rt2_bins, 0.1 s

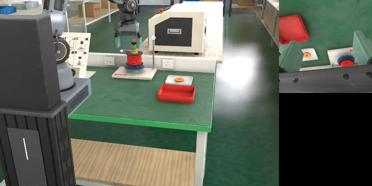R 339 -245 293, 0 0 -100, 0 100 0, 94. Base. Camera -1074 -657 651, 89 23 -38, 24 -97 -2

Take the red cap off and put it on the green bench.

0 128 128 128 128 128 128 0 146 128 128
